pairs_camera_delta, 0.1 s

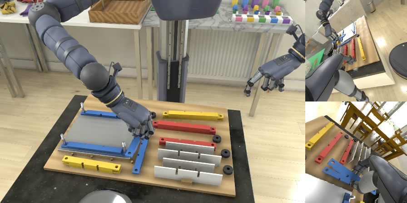R -41 96 747, 2 79 62, 96 15 -22, 14, tips 15 33 124, 24 62 125, 6 62 125, -10 42 57, -21 38 54. L 373 -38 825, 1 78 62, 99 -8 9, 96, tips 15 12 123, 24 -105 124, 6 -106 125, -10 -40 67, -21 -39 60. Base. Camera 635, -2 -78 -62

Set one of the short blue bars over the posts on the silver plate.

R: position x=-20 y=-14 z=+0 rotation rx=+0.3 ry=+12.1 rz=+9.6 grip=-14 thumb thumb_x=+2 thumb_y=+27 thumb_z=-11 index index_x=-2 index_y=-13 index_z=-5 middle middle_x=-1 middle_y=-13 middle_z=-5 ring ring_x=-1 ring_y=+0 ring_z=-1 little little_x=+1 little_y=+0 little_z=+1 | L: position x=+0 y=-1 z=+0 thumb thumb_x=+0 thumb_y=+0 thumb_z=+0 index index_x=+0 index_y=+0 index_z=+0 middle middle_x=+0 middle_y=+0 middle_z=+0 ring ring_x=+0 ring_y=+0 ring_z=+0 little little_x=+0 little_y=+0 little_z=+0
